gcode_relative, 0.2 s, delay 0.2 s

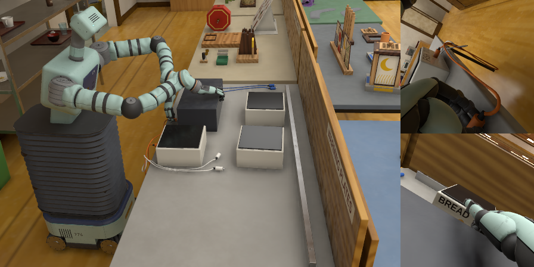R 745 35 90, 24 30 -92, 97 -7 22, 0, tips 54 81 67, 20 68 88, 4 70 93. L 543 -10 14, 24 -5 -97, 3 100 -4, 10, tips 13 -25 104, 20 -48 105, 5 -48 104. Base. Camera 951 -1655 934, -14 85 -51, 99 13 -6

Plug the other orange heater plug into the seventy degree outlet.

T2 G91 G1 X-0.1 Y-0.3 Z13.9 A0.0 B0.0 C0.0 S0.0
T2 M100 (thumb) -1.3 4.9 2.8
T2 M100 (index) 0.8 -1.8 1.3
T2 M100 (middle) 0.5 -2.3 0.9
